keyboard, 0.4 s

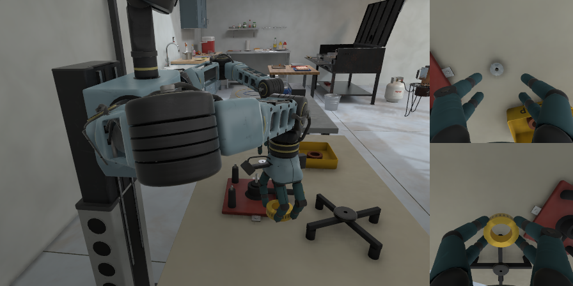R 135 368 514, 0 100 -1, -30 1 96, 38, tips 19 -27 130, 19 27 131, -19 29 131, -19 -29 131. L 188 403 937, 1 100 1, 43 -1 91, 62, tips 18 39 130, 19 -39 131, -19 -39 131, -19 39 131. Base. Camera 474, -1 38 93, 100 2 0

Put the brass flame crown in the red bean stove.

R> a9 r15 w93 x15 L> a7 f1 s2
